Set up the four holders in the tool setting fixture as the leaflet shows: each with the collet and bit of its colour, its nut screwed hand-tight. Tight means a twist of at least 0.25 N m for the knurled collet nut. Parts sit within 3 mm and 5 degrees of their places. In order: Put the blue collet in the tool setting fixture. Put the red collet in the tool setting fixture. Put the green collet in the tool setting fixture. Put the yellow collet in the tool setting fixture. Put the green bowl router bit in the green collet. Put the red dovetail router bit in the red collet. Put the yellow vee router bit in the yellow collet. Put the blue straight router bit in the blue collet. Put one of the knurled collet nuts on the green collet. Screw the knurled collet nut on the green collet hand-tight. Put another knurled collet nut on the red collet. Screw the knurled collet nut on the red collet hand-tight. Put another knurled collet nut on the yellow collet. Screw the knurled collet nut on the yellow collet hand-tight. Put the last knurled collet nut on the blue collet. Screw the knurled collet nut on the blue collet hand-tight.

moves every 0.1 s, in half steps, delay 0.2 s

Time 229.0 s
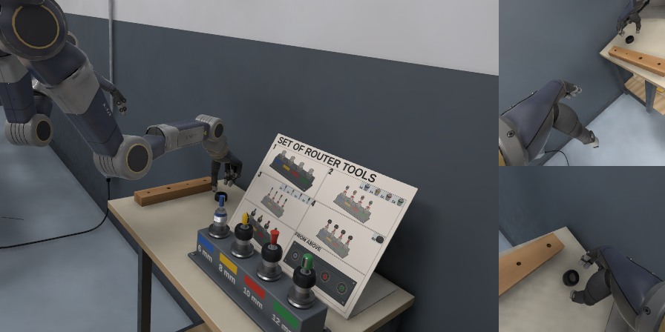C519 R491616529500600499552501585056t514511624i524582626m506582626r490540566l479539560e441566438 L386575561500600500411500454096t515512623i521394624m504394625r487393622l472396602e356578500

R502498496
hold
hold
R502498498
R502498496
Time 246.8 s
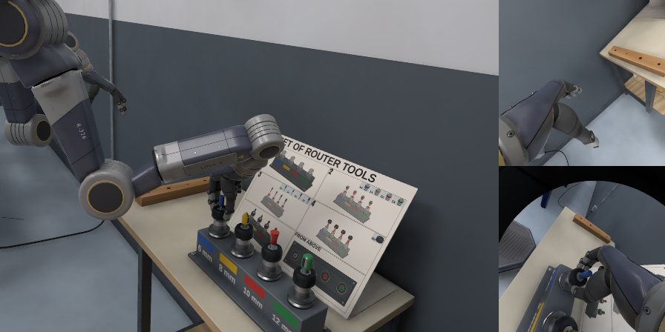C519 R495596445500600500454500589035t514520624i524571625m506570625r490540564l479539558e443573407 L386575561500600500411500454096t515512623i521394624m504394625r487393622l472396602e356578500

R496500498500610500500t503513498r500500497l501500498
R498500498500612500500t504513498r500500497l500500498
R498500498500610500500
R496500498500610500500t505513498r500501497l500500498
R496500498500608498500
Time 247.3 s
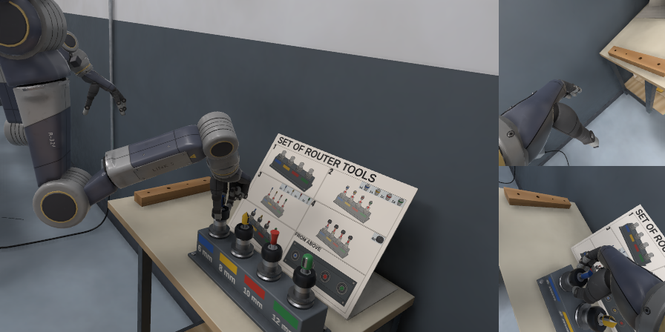C519 R495596445500600499547501589034t513520624i524570625m506569625r490540560l479540554e420579407 L386575561500600500411500454096t515512623i521394624m504394625r487393622l472396602e356578500

R496500498500606498500r500501498l500501498
R496500498500602498500
R496500500500602498500t505513498r499501498
R496500500500604500500
R496500502500604500500r500501499l500501499
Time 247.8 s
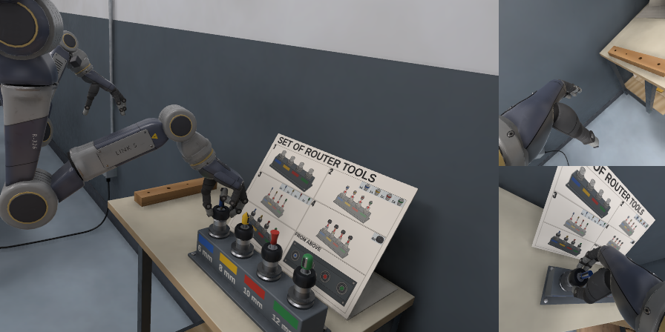C519 R495596444500600500599500511034t514521624i524571625m506570625r490542557l478541552e410580405 L386575561500600500411500454096t515512623i521394624m504394625r487393622l472396602e356578500

R496500502500606498500
R496500502500604498500t504510499i499494499m499495499
R498498502500578498500t501503500i500498500m500498500
R498498502500548500500t500499500i500501500m500501500r499500500l500499501
R498500502500534500500t500498500i500502500m501502500
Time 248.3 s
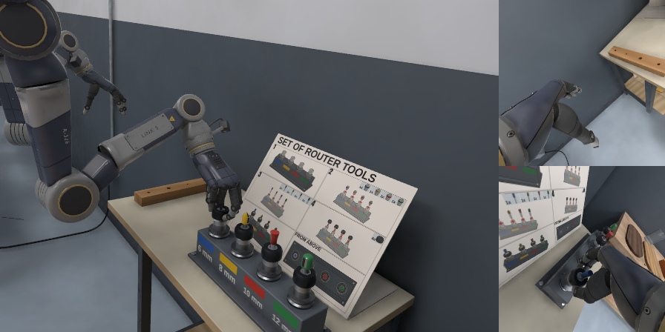C519 R495596444500600500570500429035t514521624i524571625m506570625r490542556l478542551e425578413 L386575561500600500411500454096t515512623i521394624m504394625r487393622l472396602e356578500

R500498500500532500500t501497500i500503500m500503500
R500498498500532500500t500496500i500504500m500503500e501492544
R500498498500532498500t501497500i500504500m500505500r501498503l500500502e480492563
R496500500500530500500r501498506l500500503e478490562
R496500500500518500500r500500505l501500504
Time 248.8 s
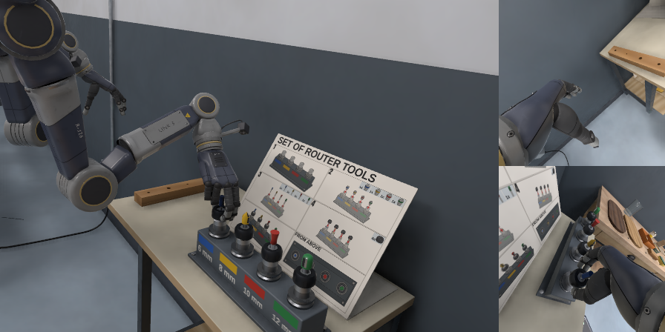C519 R495596445500600500545500411045t514516624i524577626m506576626r490542557l478541552e427576423 L386575561500600500411500454096t515512623i521394624m504394625r487393622l472396602e356578500

R498500498500502500500r500500503
R500500496500460500500r500500502l501498503
R500500496500416500500r500500502l501498503
R498500496500396500500r500500502
R498498498500392500500r500500502l500500502
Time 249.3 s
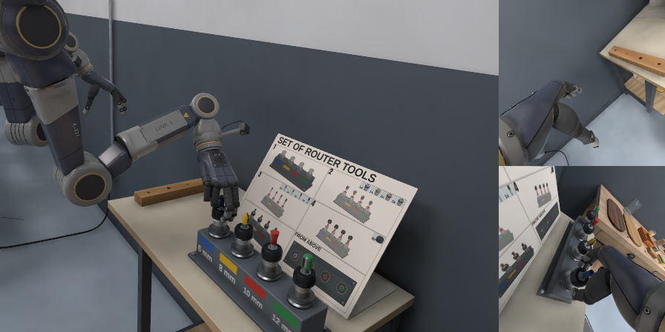C519 R495596445500600500565500424047t515516624i524578625m507578626r490541563l479539558e421577421 L386575561500600500411500454096t515512623i521394624m504394625r487393622l472396602e356578500

R498498500502390500500r500500502
R500500500502392500500
R500500498502396498500
R500498498502398498500
R500496498502400500500
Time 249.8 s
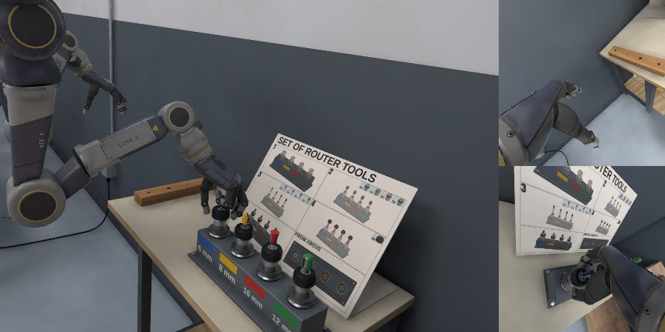C519 R495597445499600499599501515047t515516624i524578625m507578626r490541566l478539560e409579405 L386575561500600500411500454096t515512623i521394624m504394625r487393622l472396602e356578500

R500498498502402500500
R500498498502400500500
R500498498502394500500
R500498500502392500500
R500498498502392500500e595478540
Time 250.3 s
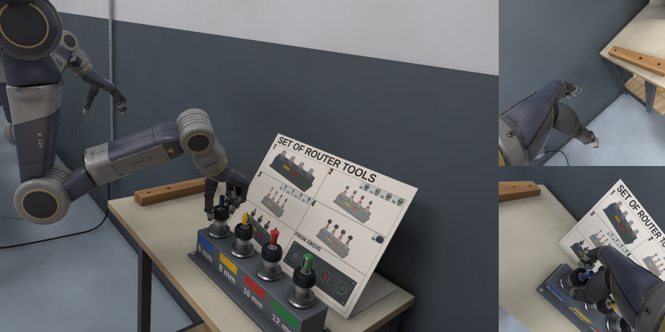C519 R495596445500600499544501590047t515516624i524578625m507578626r490541566l478539560e419579413 L386575561500600500411500454096t515512623i521394624m504394625r487393622l472396602e356578500

R498498498500406500500t500505500i500495500m500494500
R498498498500434500500
R498498498500456502500t500505500i500495500m500494500e540488497
R498496500500464500500t500504500i500495500m500494500e536492469
R500498500500464500500t500499500i500494500m500494500e538492445
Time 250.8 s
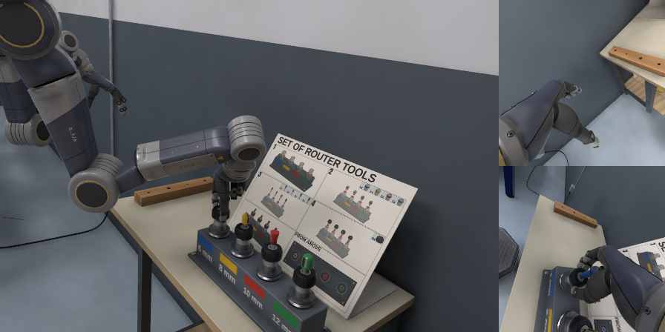C519 R495596445500600500472500596038t515519625i524573626m507572626r490541566l478539560e437574418 L386575561500600500411500454096t515512623i521394624m504394625r487393622l472396602e356578500

R498500498500464500500i500497500m500500499e540488441
R498500496498474500500t499507499i499498499m500497498e527488460
Rt500513498i499496499m500495498r500500497l500500497
Rt501516497i499492498m500491498l501500497
Rt500514497r500500497
